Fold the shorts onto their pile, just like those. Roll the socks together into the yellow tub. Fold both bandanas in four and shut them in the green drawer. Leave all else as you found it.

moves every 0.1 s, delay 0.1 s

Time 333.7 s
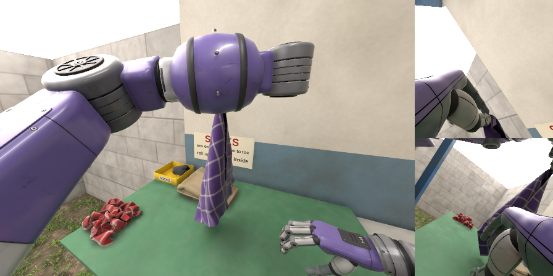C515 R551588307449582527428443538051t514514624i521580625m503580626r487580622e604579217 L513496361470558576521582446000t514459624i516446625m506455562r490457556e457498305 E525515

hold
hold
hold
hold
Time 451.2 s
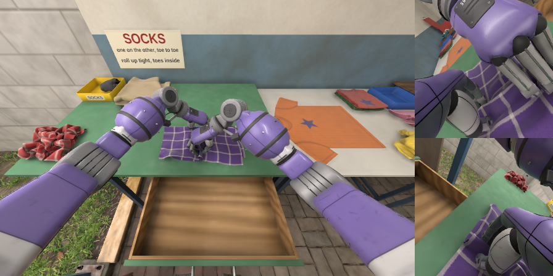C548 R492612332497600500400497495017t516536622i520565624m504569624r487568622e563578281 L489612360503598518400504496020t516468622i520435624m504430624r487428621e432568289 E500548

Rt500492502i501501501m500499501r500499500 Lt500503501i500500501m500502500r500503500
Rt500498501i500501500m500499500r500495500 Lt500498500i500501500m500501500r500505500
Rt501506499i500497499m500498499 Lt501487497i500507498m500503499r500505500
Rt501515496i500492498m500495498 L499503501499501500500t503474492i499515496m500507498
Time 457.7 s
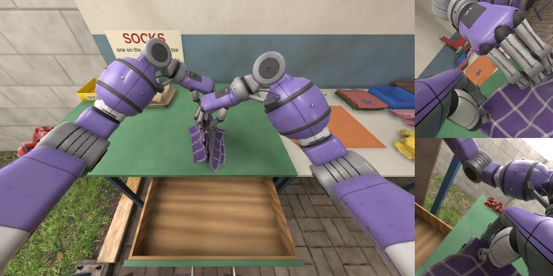C548 R498574328479598499402479497000t516547621i521561625m504558624r487555622e572570284 L497574356515597519401515500000t517454621i521439626m504440625r487446622e429557293 E500548

hold
hold
L500500500
hold
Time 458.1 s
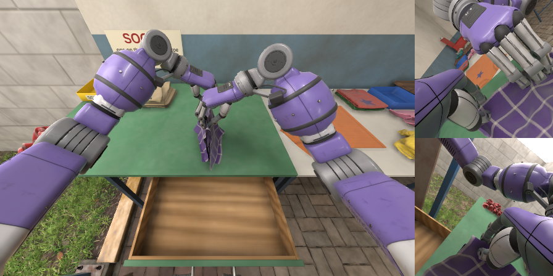C548 R499571327478597500403478497000t516547621i521561625m504558624r487555622e573569284 L498571356515597519401515500000t517454621i521439626m504440625r487446622e429555294 E500548

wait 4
R508496496500501501500 L509496495500500499500
R517492491500501503500 L518492490500501499500
R521491487500501503500 L523491487e505498502
R521492485500501503500e521501487 L523492486500501499500
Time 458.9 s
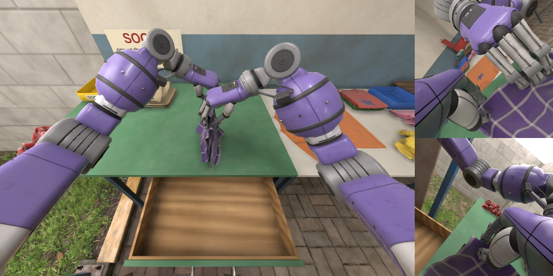C548 R503569326476597500403476498000t516547621i521561625m504558624r487555622e576569282 L501569354516597519401516501000t517454621i521439626m504440625r487446622e431556294 E500548

R520495485499500503500 L521494485500501499500
R521497484499500503500 L521497483500501499500
R523499481500500503500 L523499481500501499500
R524500478500500503500 L525500478
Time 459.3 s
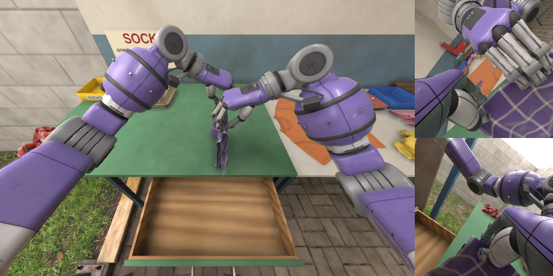C548 R511567319471596500404471499000t516547621i521561625m504558624r487555622e585571276 L511567347517597519401517502000t517454621i521439626m504440625r487446622e433556295 E500548

R525500474499500503500 L525500474500500498500
R525500472499500503500 L525500472
R526501470500500503500 L526501470500501498500t500489495i499513495m501506497
R526502470500499503500 L525501470t500485493i499515494m501507497
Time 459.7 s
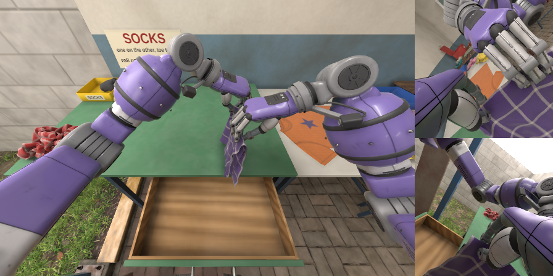C548 R521567309467594500406467500000t516547621i521561625m504558624r487555622e595573264 L520567338519596519402519502000t517454621i521439626m504440625r487446622e436559294 E500548

R525502469499499503500 L524501469t500491496i499512496m500506498
R525501469499500503500 L524501468500500498500t500489496i499513496
R523501471499500503500 L521501471t500486494i499515495m500508497
R522502471499500503500 L521502471499501498500t500489495i499513495m501506497
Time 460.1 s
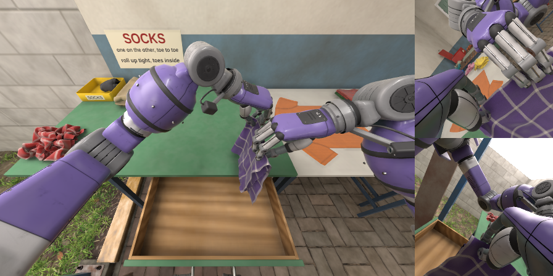C548 R533567294462593501407462500000t516547621i521561625m504558624r487555622e605574247 L532567323521596519402521503000t517454621i521439626m504441626r487446622e440563293 E500548

R520503473499499503500 L519502473t501485493i499516494m501508497
R519505473 L519504472500501498500t500491496i500513495m500506497
R518507473500500501500 L517506473
R517509472500500502500 L517509472500500498500
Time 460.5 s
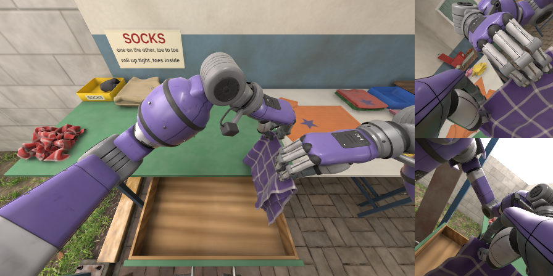C548 R542568282458591500409458499000t516547621i521561625m504558624r487555622e608575230 L541568310524595519403523504000t517454622i521439626m504441626r487446622e445566292 E500548

R516511474 L516511474500500498500t500490496i499512496
R515512477499499501500 L514512477500501498500
R512514482499500502500 L511513482
R509515488 L509514487500500499500
